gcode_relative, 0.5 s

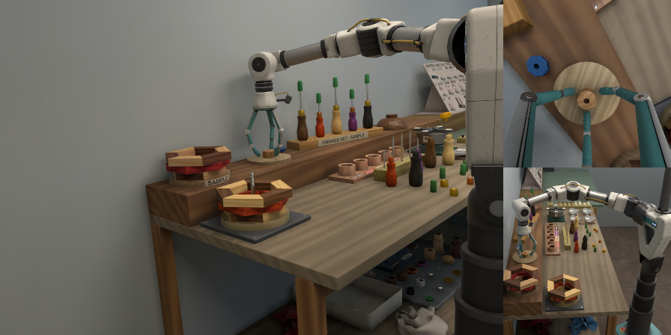R 656 -418 121, 0 0 -100, -10 99 0, 56, tips 0 -35 200, 30 17 200, -29 17 200. Base. Camera 78 956 403, 41 -88 -22, -91 -41 -7

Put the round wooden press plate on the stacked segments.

G91 G1 X0.0 Y0.0 Z0.0 A0.0 B0.0 C0.0 S38.8
M100 (thumb) 0.0 8.8 0.0
M100 (index) -7.4 -4.4 0.1
M100 (middle) 8.3 -6.0 0.2
